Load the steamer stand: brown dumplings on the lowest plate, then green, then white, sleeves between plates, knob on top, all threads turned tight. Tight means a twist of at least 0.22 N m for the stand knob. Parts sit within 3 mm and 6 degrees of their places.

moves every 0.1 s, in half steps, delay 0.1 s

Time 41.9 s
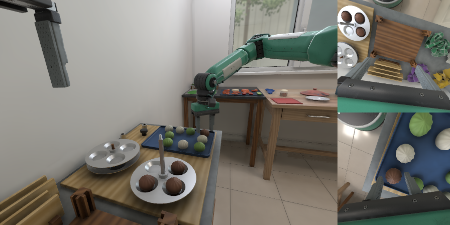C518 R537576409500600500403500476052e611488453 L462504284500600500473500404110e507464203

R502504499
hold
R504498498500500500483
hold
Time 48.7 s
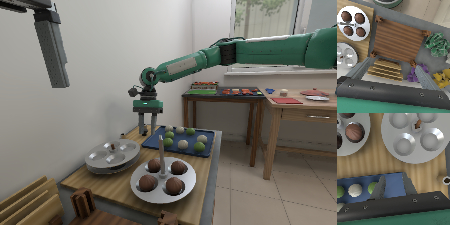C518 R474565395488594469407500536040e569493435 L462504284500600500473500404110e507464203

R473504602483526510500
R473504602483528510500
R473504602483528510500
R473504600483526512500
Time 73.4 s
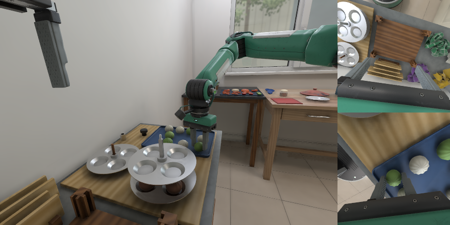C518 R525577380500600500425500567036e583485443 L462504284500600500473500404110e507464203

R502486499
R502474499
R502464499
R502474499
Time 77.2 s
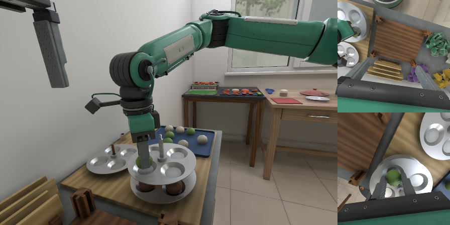C518 R482556332500600500469500595035e542474398 L462504284500600500473500404110e507464203

R503510501
R502512499
R502508499
hold
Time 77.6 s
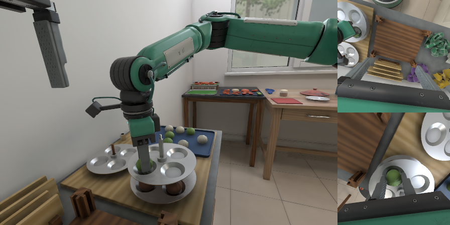C518 R482559331500600500469500595035e541475398 L462504284500600500473500404110e507464203

hold
hold
R503498501500500500516
hold
hold
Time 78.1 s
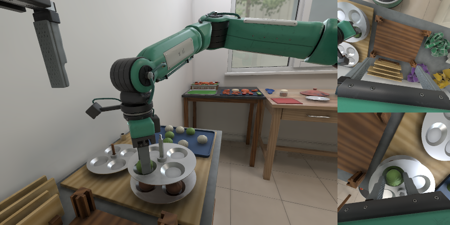C518 R482559331500600500469500595051e541476398 L462504284500600500473500404110e507464203

hold
R503484501
R503458501
R500436515
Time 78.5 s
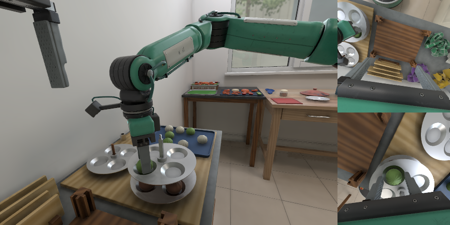C518 R482555331500600500469500595051e542474398 L462504284500600500473500404110e507464203

R496428541
R494446570
R493482593
R494514604e529514555
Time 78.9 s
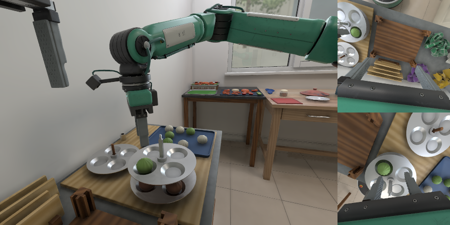C518 R481545342500600500469500595051e546469403 L462504284500600500473500404110e507464203

R501528605e532516556
R510532601e534520557
R520534598e540524559
R532534595e544524559
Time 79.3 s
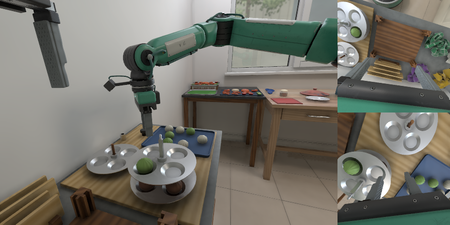C518 R483552367500600500469500595051e556473420 L462504284500600500473500404110e507464203

R540534594e550518559
R545536590e554518557
R549540585e552520551
R541544567
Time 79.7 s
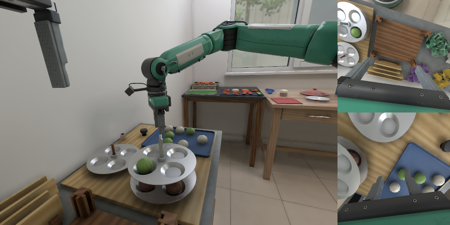C518 R491559384500600500469500595051e565476429 L462504284500600500473500404110e507464203

R527546541500500500500
R514536518
R506516504
hold
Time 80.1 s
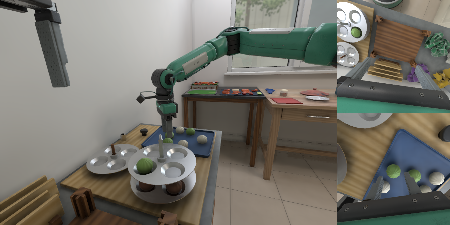C518 R496568392500600500469500595051e572481436 L462504284500600500473500404110e507464203

R502498499
hold
R502510499
R501530497
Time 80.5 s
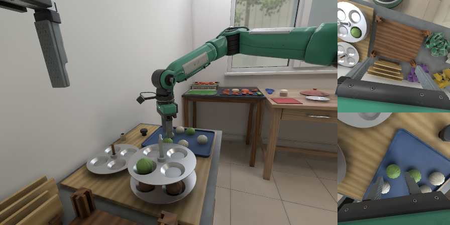C518 R496569392500600500469500595051e572481436 L462504284500600500473500404110e507464203

R501540497
R500538500
R500524500
hold
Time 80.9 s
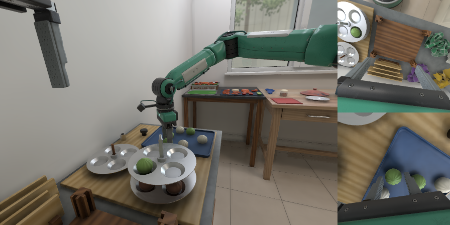C518 R495577392500600500469500595051e570485435 L462504284500600500473500404110e507464203

hold
R504498498501500502484
hold
R502498499
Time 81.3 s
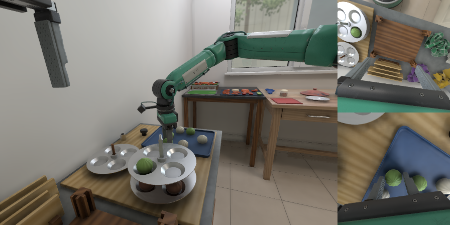C518 R496577392500600500469499595039e570485435 L462504284500600500473500404110e507464203

hold
hold
R502494499
R502486499
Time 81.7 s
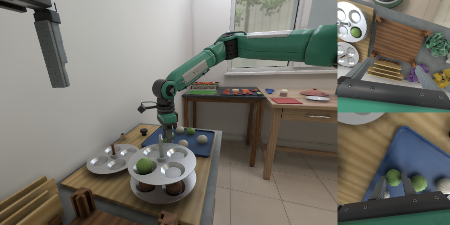C518 R495577392500600500469499595036e570485435 L462504284500600500473500404110e507464203

R502472499
R502462499
R502472499
hold
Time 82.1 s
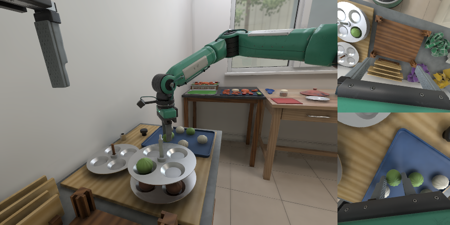C518 R495571392499600500469499595036e571483436 L462504284500600500473500404110e507464203

hold
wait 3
R501498497
hold
hold
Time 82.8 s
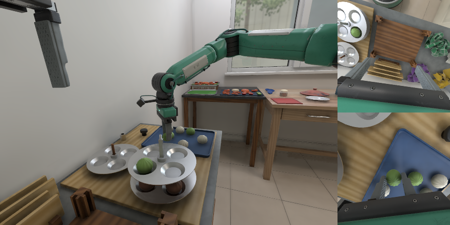C518 R495571392500600500469499595036e571483435 L462504284500600500473500404110e507464203

hold
R504476494500506500500
R505452487500512500500e500476496
R509436465500518500500e495464489
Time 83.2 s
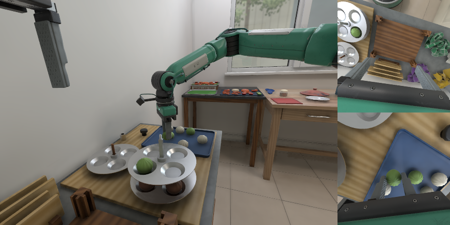C518 R495568391500600500472500596036e571482435 L462504284500600500473500404110e507464203

R513436441500522500500e487462482
R516446423500524500500
R518460413499526498500
R518470409499526498500
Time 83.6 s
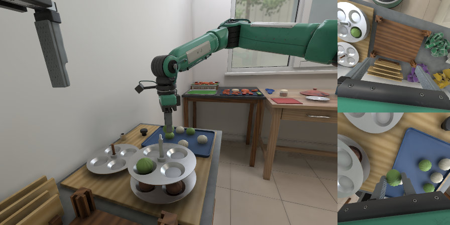C518 R498555375500600500491500600036e568472431 L462504284500600500473500404110e507464203

R520476408500524500500
R521476405500524500500e462476454
R520480408500524500500e460478450
R519496415500522500500e461486452
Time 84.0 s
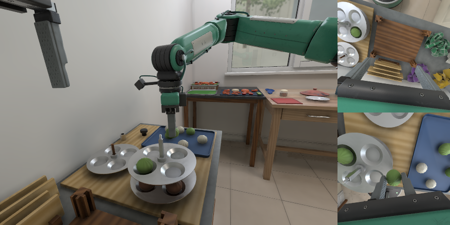C518 R502550355500600500509500600036e561467422 L462504284500600500473500404110e507464203

R516512429500520500500
R510526458500514500500
R504532485498508501500
R504522498
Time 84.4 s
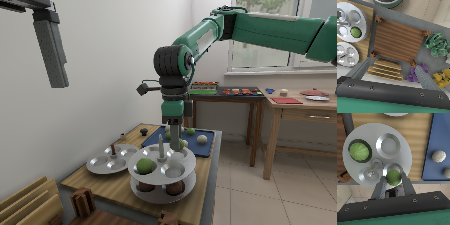C518 R503554345500600501519499598036e555467416 L462504284500600500473500404110e507464203

hold
R503498501500500500500
hold
hold
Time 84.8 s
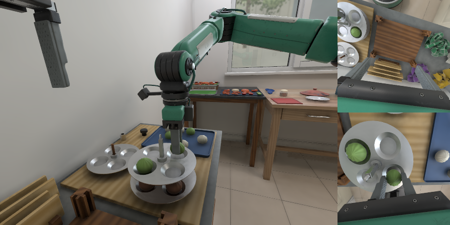C518 R504556345500600500520500598036e555468416 L462504284500600500473500404110e507464203

R500504500
R500510500
R502510499
R503508501
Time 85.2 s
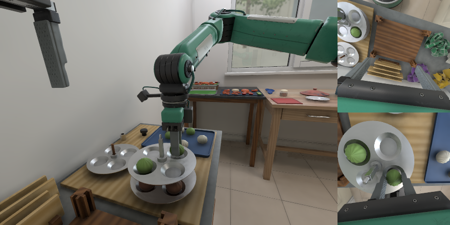C518 R503558345500600500520500598036e554469415 L462504284500600500473500404110e507464203

R503504501
hold
hold
R502498499500500500516
hold
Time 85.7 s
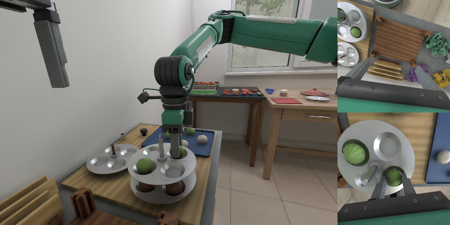C518 R503559345500600500520500598036e554470415 L462504284500600500473500404110e507464203

hold
R503498501
R503484501
R503460501
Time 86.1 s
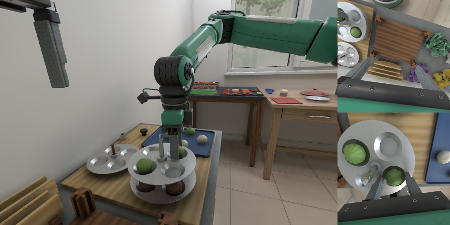C518 R503559345500600500520500598052e554470415 L462504284500600500473500404110e507464203

R501440513
R499430536
R497450563
R494488584e539502542
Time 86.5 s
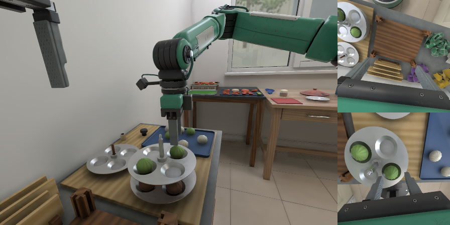C518 R503546350500600500520500598052e561465421 L462504284500600500473500404110e507464203

R492522595
R491536596
R490540594
R492540594
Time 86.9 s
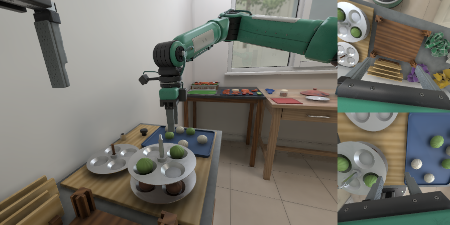C518 R501551370500600500520500598052e569470430 L462504284500600500473500404110e507464203

R493540593
R493540593e525526526
R492540594
R491540592
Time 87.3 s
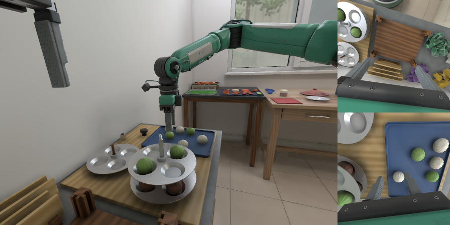C518 R499560391500600500520500598052e576476437 L462504284500600500473500404110e507464203

R492536580
R495528562
R499516538
R500504515
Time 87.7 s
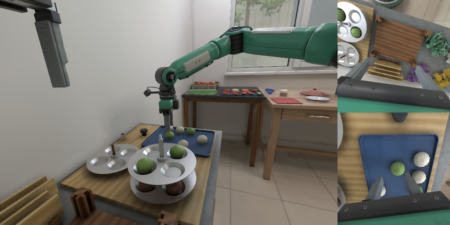C518 R498568407500600500520500598052e579481440 L462504284500600500473500404110e507464203

hold
hold
hold
R502498499
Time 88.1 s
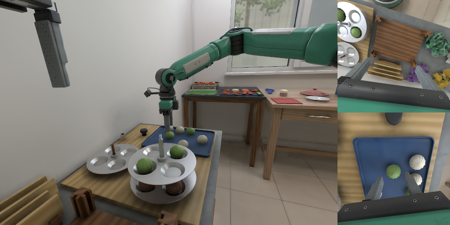C518 R498568408500600500520500598052e579481440 L462504284500600500473500404110e507464203

R502502499
R502518499
R502536499
R502540499
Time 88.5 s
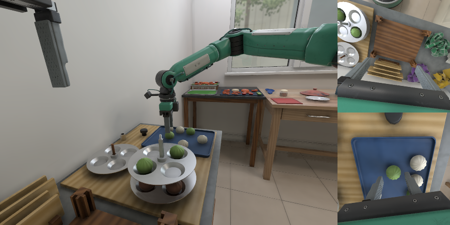C518 R498571408500600500520500598052e579482440 L462504284500600500473500404110e507464203

R501534497e486514493
R501516497e488502492
Re494502496
hold
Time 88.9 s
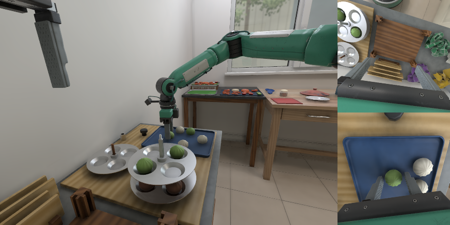C518 R497577408500600500520500598052e577484440 L462504284500600500473500404110e507464203

R502498499500500500483
hold
hold
hold
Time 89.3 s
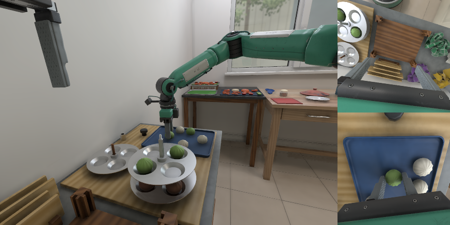C518 R497577408500600500520500598038e577484440 L462504284500600500473500404110e507464203

hold
R502494499
R502486499
R502472499
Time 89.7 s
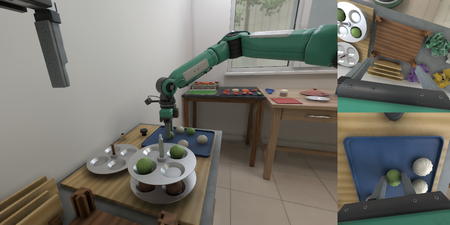C518 R497576408500600500520500598036e577484440 L462504284500600500473500404110e507464203

R504462498
R502472499
hold
hold
